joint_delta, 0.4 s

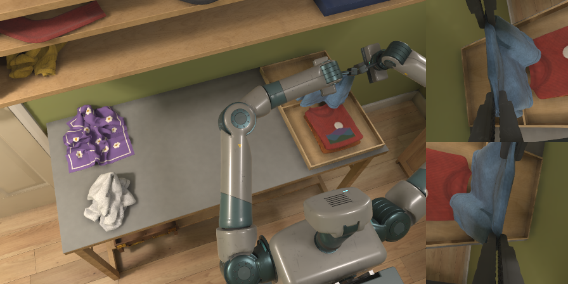R joints 138 64 -119 105 -85 75 128, 638 -431 1054, 50 2 -87, 87 0 50, 5. L joints 116 -11 -92 73 88 -68 -7, 639 -293 1054, 47 -33 -82, -86 0 -50, 7. Torso joints 553. Base. Camera -106 368 2191, 47 -14 -87, -30 -95 -1

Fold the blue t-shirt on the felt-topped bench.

R495563491594458494541499 L491509472602458525602493 B500500500
